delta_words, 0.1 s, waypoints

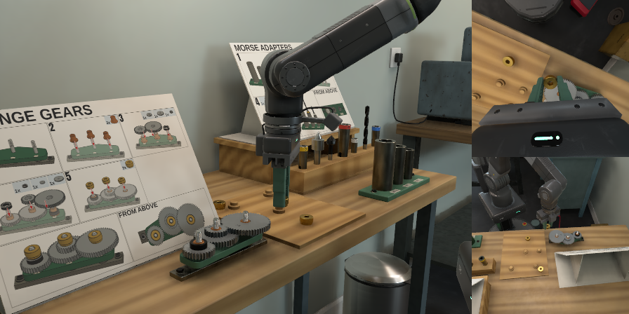R 83 277 839, 0 100 0, -27 1 -96, 27. Camera 365, 0 23 97, 100 0 0

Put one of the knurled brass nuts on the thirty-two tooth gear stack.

R left 83 up 10 near 54 ccw 16 close 13
